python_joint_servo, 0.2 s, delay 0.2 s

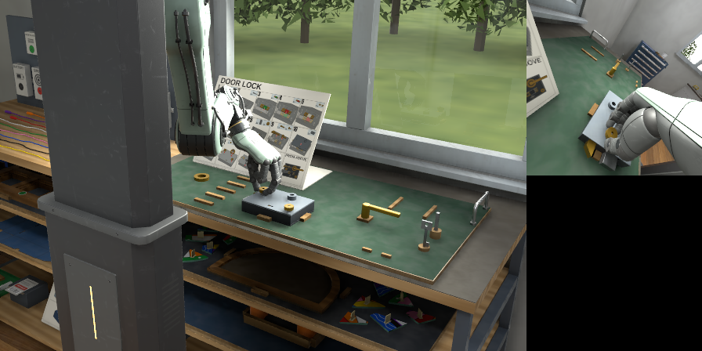R joints -28 18 76 -34 -111 113, 539 113 67, 0 -1 -100, -3 -100 1, 18, tips 18 36 149, 31 73 151, 8 72 151, -13 52 68. Torso joints 824. Base. Camera -800 -758 735, 78 51 -37, 55 -83 1
arm.servo_j([-0.494, 0.311, 1.320, -0.598, -1.929, 1.968])
arm.gripper.move(0.018)
arm.move_thumb(0.018, 0.036, 0.149)
arm.move_index(0.031, 0.073, 0.151)
arm.move_middle(0.008, 0.072, 0.151)
arm.move_ring(-0.013, 0.052, 0.068)
torso.move(0.824)
base.move(0.000, 0.000, 0.000)

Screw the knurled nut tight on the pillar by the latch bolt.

arm.servo_j([-0.511, 0.211, 1.464, -0.649, -1.788, 1.687])
arm.gripper.move(0.023)
arm.move_thumb(0.018, 0.031, 0.149)
arm.move_index(0.031, 0.077, 0.151)
arm.move_middle(0.008, 0.076, 0.150)
arm.move_ring(-0.013, 0.052, 0.069)
